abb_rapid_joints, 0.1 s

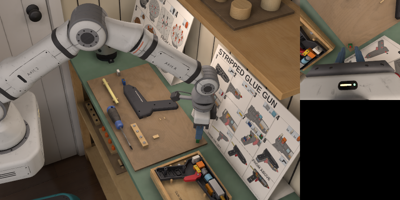R joints 14 47 79 0 54 8, 680 -151 61, -1 0 -100, 36 93 0, 30. Torso joints 520. Base. Camera 290 -936 1035, 20 69 -69, 96 -27 0
MoveAbsJ [13.7,47.2,79.3,-0.2,53.8,7.8], vmax, fine, tool0;
g_MoveTo 29.6;
Set_torso [520.0];
Set_base [0.0,0.0,0.0];

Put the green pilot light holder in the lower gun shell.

MoveAbsJ [13.6,47.1,79.7,0.0,52.9,7.2], vmax, fine, tool0;
